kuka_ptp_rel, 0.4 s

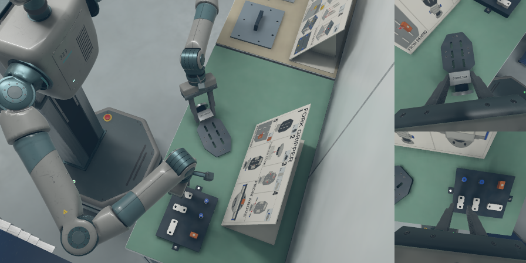R joints 64 41 -68 108 -107 99 62, 570 -220 72, -1 1 -100, -1 -100 -1, 38. L joints 64 41 -85 125 -128 73 41, 532 96 35, 29 -28 -92, -70 -72 0, 60. Torso joints 764. Base. Camera 770 -591 1415, -16 40 -90, 94 35 -1

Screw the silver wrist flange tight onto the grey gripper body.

R: PTP_REL {A1 -2.58, A2 -0.57, A3 -1.55, A4 -2.02, A5 -3.72, A6 -3.06, A7 -1.79}
L: GRIP(49.7)
